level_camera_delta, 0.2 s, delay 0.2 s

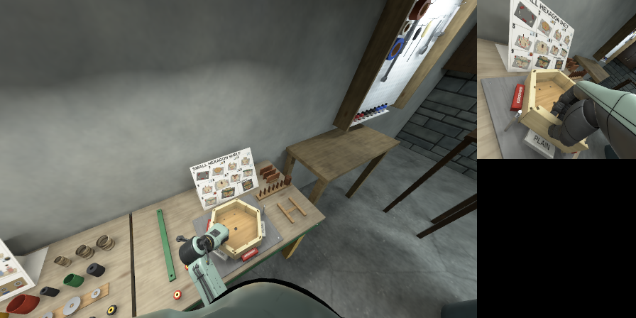R -101 818 310, 3 100 1, 53 -2 85, 12, tips 18 41 148, 30 72 150, 8 72 150, -13 51 68. Base. Head 28 42. Camera 938, 0 67 74, 100 0 0

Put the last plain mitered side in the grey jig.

R502521504500501498489t502526490i498486495m499487495r500500500
